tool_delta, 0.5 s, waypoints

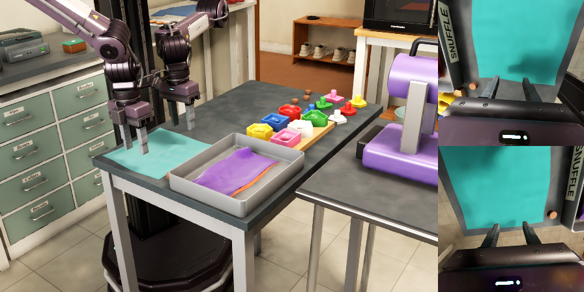R -235 513 1034, 4 100 -3, 77 -5 -64, 50. L -126 513 1168, 4 100 -3, -78 5 63, 51. Base. Camera 570, -2 45 89, 100 5 0

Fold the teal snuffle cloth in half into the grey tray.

R499483528506500500500 L501517528495499500500 B500500500
